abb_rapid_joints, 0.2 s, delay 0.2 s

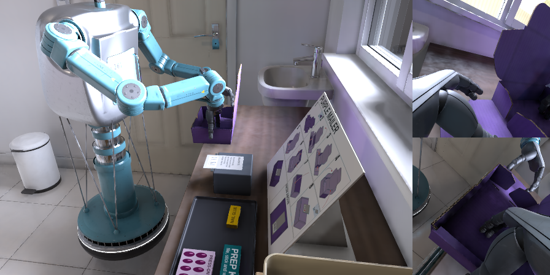R joints 64 9 -57 66 64 -83 -55, 525 -43 31, 5 -28 -96, -15 95 -28, 87, tips 15 -4 124, 21 97 126, 4 98 125. L joints 4 39 -9 98 93 -35 10, 483 223 44, 11 -87 -47, -99 -12 0, 88, tips 15 5 124, 22 -98 126, 4 -98 125. Torso joints 265. Base. Camera 870 -1091 586, -30 84 -46, 95 32 -4
T_ROB_R: MoveAbsJ [63.8,9.1,-57.4,65.7,64.2,-83.3,-54.9], vmax, fine, tool0;
T_ROB_R: g_MoveTo 87.1;
T_ROB_R: Set_thumb [14.8,-4.5,124.0];
T_ROB_R: Set_index [21.3,97.0,125.7];
T_ROB_R: Set_middle [4.1,98.2,125.0];
T_ROB_L: MoveAbsJ [4.2,39.3,-8.7,98.3,93.0,-34.8,9.8], vmax, fine, tool0;
T_ROB_L: g_MoveTo 87.5;
T_ROB_L: Set_thumb [14.8,4.5,124.4];
T_ROB_L: Set_index [21.5,-98.4,125.7];
T_ROB_L: Set_middle [4.1,-97.6,125.3];
Set_torso [265.0];
Set_base [0.0,0.0,0.0];

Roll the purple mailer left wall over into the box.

T_ROB_R: MoveAbsJ [63.8,8.4,-58.3,64.3,63.4,-83.1,-54.9], vmax, fine, tool0;
T_ROB_R: g_MoveTo 93.9;
T_ROB_R: Set_thumb [14.9,-4.4,124.0];
T_ROB_R: Set_index [21.5,97.6,124.9];
T_ROB_R: Set_middle [2.2,110.2,124.8];
T_ROB_L: MoveAbsJ [-12.3,38.1,-1.3,109.1,94.6,-26.9,8.8], vmax, fine, tool0;
T_ROB_L: g_MoveTo 87.6;
T_ROB_L: Set_thumb [14.7,4.5,124.3];
T_ROB_L: Set_index [21.4,-99.1,125.7];
T_ROB_L: Set_middle [4.1,-97.4,125.3];
Set_base [0.1,0.0,0.0];
